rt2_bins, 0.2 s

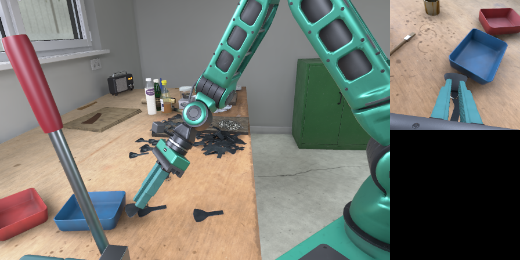R 663 361 50, 7 66 -75, 99 -11 0, 16. Camera 85 515 460, 81 -47 -35, -52 -85 -5

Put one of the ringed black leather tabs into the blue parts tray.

0 134 136 155 132 127 124 255
